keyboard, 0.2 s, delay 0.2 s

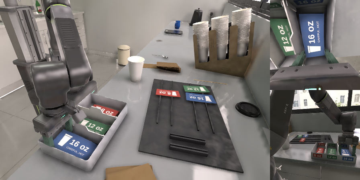R -224 408 331, -12 99 4, -35 0 -94, 69. Base. Camera 448, 2 55 83, 100 -4 0

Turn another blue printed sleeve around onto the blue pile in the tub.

> z3
